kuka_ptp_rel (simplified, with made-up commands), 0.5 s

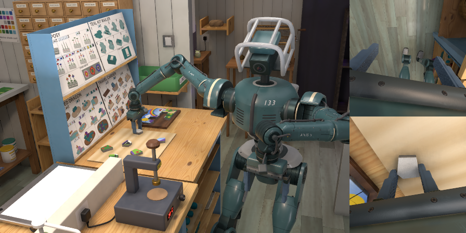R joints 46 122 -94 80 124 -56 -148, 80 -718 29, 0 -1 -100, 100 7 0, 42. L joints 108 36 -95 77 103 -98 41, 537 215 211, 0 0 -100, 0 -100 0, 110. Torso joints 378. Base. Camera 1457 554 886, -74 -54 -39, -57 82 -5

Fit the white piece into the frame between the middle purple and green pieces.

R: PTP_REL {A1 -0.78, A2 2.73, A3 2.91, A4 0.81, A5 0.19, A6 -2.99, A7 1.62}
R: GRIP(37.6)
L: PTP_REL {A1 0.01, A2 0.05, A3 0.01, A4 0.06, A5 0.00, A6 0.01, A7 0.01}
